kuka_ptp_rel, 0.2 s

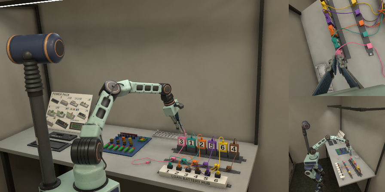R joints -31 58 -56 65 -140 -59 -115, 729 0 994, 27 -19 -94, -95 -17 -24, 5. Torso joints 361. Base. Camera -632 -895 1644, 73 63 -26, 64 -77 -6

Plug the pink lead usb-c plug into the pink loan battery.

PTP_REL {A1 -0.27, A2 0.29, A3 0.27, A4 0.97, A5 0.29, A6 1.06, A7 -0.23}
GRIP(0.0)
